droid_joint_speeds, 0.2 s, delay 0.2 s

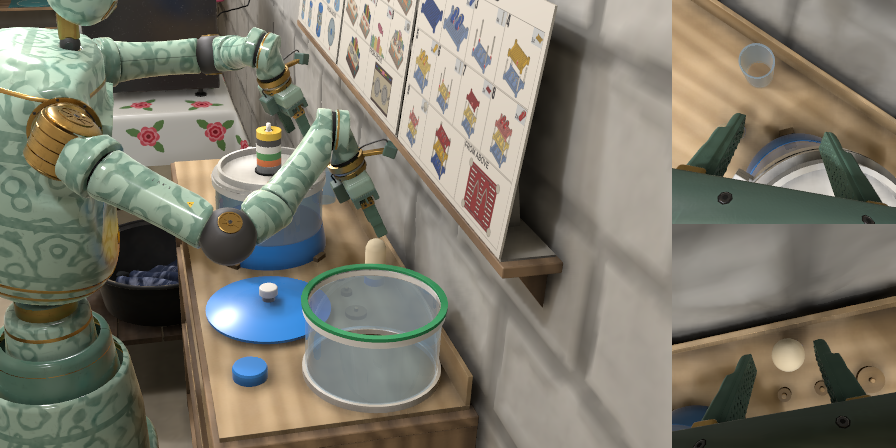R joints 73 33 -48 93 87 -116 -100, 639 -220 139, 43 1 -90, 0 -100 -1, 56. L joints 98 22 -73 103 117 -139 -34, 552 96 213, 39 14 -91, 34 -94 0, 72. Torso joints 242. Base. Camera 222 -1633 848, 21 87 -44, 97 -23 2

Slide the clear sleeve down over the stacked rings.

[0.00, 0.00, 0.00, 0.00, 0.00, 0.00, 0.00, 0.49, -0.52, 0.13, 0.38, -0.35, -0.81, 0.42, -0.96, 0.35, 0.000, 0.000, 0.000, 0.00]
